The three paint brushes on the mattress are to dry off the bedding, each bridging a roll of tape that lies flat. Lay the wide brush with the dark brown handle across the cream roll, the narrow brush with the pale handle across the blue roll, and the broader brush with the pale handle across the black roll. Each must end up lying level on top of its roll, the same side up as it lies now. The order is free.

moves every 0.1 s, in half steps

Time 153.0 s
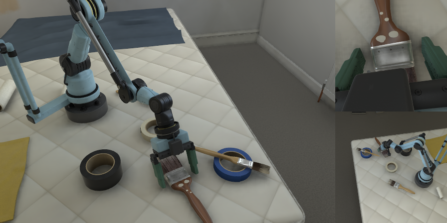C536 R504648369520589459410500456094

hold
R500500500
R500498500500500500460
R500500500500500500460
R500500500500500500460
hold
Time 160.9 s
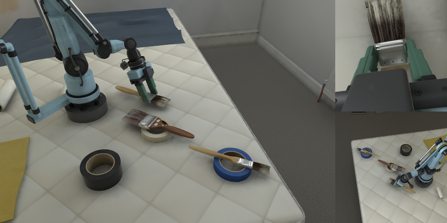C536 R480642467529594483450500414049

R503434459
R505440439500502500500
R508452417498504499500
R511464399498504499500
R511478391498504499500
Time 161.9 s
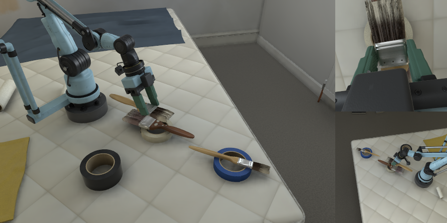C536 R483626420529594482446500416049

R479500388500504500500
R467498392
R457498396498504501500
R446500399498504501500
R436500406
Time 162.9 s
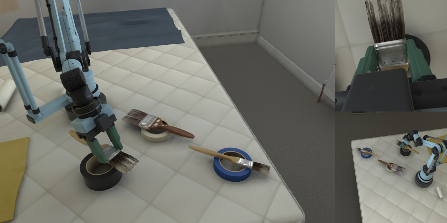C536 R457628373528594480442500419049

R488510484
hold
hold
hold
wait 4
R499516498
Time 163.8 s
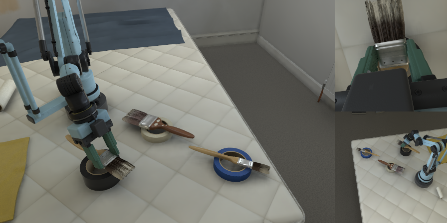C536 R456630371528594479441500419049

R499532496
R501536496
R500528500502500501527
R500516500
R500504500500500500500
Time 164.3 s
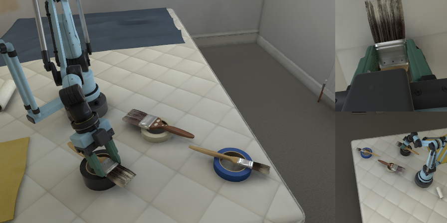C536 R456637371528594480441500419049

hold
hold
hold
hold
hold
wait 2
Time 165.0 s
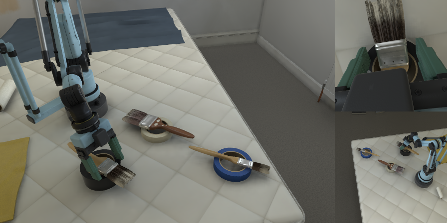C536 R456637371528594480441500419076

R498470501
R494438505
R492412506
R492400506
R492404506
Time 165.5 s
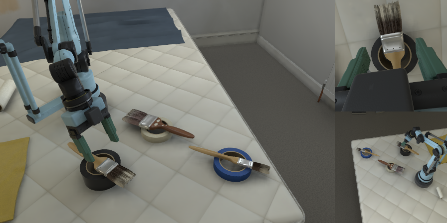C536 R454617372528594480441500419076

R492420506
R497454503
hold
R500498500
hold
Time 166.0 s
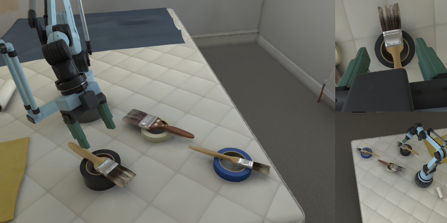C536 R453609372528594480441500419076

hold
hold
hold
hold
hold
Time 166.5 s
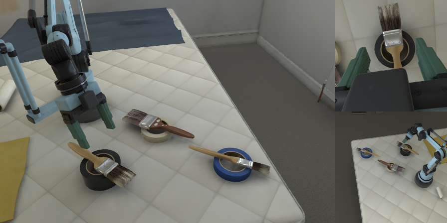C536 R453609372528594480441500419076

done
